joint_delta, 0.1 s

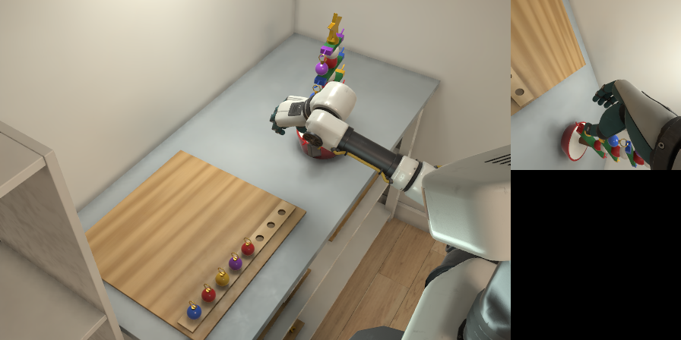R joints 13 52 96 32 -64 -15, 501 -567 237, 10 -49 -87, 98 20 0, 48, tips 15 15 124, 21 78 125, 4 79 126, -12 79 122, -27 81 109. Torso joints 392. Base. Camera 62 316 1074, 38 -60 -70, -85 -53 0

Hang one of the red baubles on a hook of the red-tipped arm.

R488424566410445531499t500500500i500500500m500500500r500500500l500500500 B500500500
